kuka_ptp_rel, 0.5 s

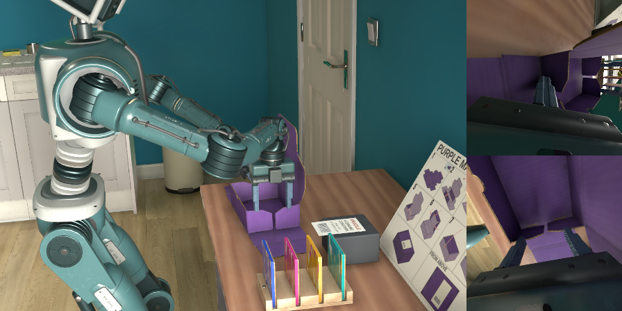R joints 66 26 -83 89 69 -86 -30, 463 -93 838, -2 0 -100, 100 3 -2, 76. L joints 45 52 -79 95 87 -24 19, 473 138 787, 35 -65 -68, -24 -76 60, 0. Torso joints 416. Base. Camera 152 -1653 1520, 13 94 -32, 99 -15 -5

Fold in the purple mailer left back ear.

R: GRIP(77.7)
L: PTP_REL {A1 2.04, A2 -8.03, A3 -0.07, A4 -5.10, A5 -6.01, A6 -1.75, A7 6.67}
L: GRIP(0.5)
